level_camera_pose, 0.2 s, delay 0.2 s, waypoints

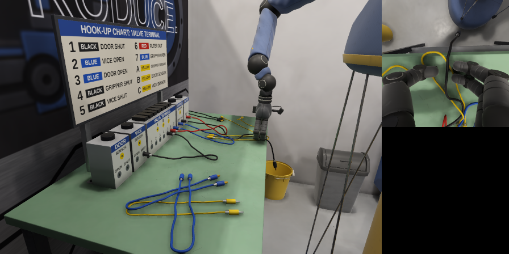R 336 427 1048, -1 100 1, -39 1 -92, 28, tips 0 -26 159, 15 25 160, -15 24 160. Base. Camera 1287, 0 33 94, 100 0 0
R584607512499600501461501408028t500500500i500500500m500500500 B500500500

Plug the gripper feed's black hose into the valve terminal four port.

R584607512499600501462501408026t500502500i500497500m500497500
